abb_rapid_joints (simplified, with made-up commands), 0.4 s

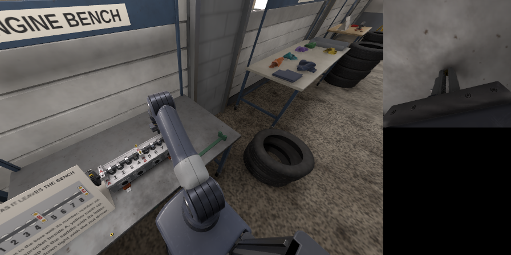R joints 12 70 57 0 53 -8, 632 -120 15, 0 0 -100, -6 -100 0, 9. Torso joints 574. Base. Head -40 48. Camera 2 102 778, 51 -43 -74, -65 -76 0
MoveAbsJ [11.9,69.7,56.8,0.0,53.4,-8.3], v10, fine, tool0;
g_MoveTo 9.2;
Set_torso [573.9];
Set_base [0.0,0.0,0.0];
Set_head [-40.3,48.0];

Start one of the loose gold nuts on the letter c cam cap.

MoveAbsJ [12.0,62.1,59.6,0.0,58.3,-10.5], v200, fine, tool0;
g_MoveTo 0.2;
Set_head [-40.2,48.0];
